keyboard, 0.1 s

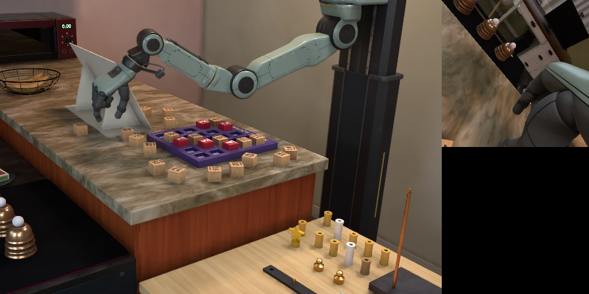R -331 488 1636, -17 96 24, -79 1 -61, 27, tips 20 24 148, 20 88 150, 8 52 89, -13 49 79. Base. Camera 585, 1 33 94, 100 -4 0

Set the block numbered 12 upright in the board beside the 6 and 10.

> f8 x1
